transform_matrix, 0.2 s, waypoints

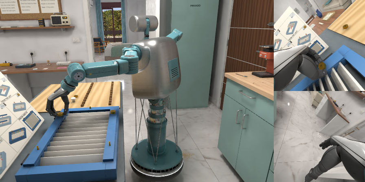R 261 -394 796, -8 0 -100, 100 0 -8, 96, tips 15 -12 123, 21 106 124, 4 106 125. L 106 802 949, -1 -1 -100, -80 -60 1, 26, tips 15 -26 124, 21 -69 125, 3 -66 124. Base. Camera -653 1304 1340, 51 -79 -33, -84 -54 -2
right matrix: -0.001 0.997 -0.078 0.261 1.000 0.001 0.000 -0.394 0.001 -0.078 -0.997 0.796; gripper: 0.096; thumb: 0.015 -0.012 0.123; index: 0.021 0.106 0.124; middle: 0.004 0.106 0.125
left matrix: 0.603 -0.798 -0.007 0.106 -0.798 -0.603 -0.005 0.802 0.000 0.009 -1.000 0.949; gripper: 0.026; thumb: 0.015 -0.026 0.124; index: 0.021 -0.069 0.125; middle: 0.003 -0.066 0.124
base: 0.000 0.000 0.000

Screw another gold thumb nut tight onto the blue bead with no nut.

right matrix: -0.001 0.997 -0.078 0.261 1.000 0.001 0.001 -0.395 0.001 -0.078 -0.997 0.795
left matrix: 0.848 -0.530 -0.001 0.106 -0.530 -0.848 0.001 0.802 -0.001 -0.001 -1.000 0.949; gripper: 0.030; thumb: 0.015 -0.024 0.123; middle: 0.003 -0.069 0.124
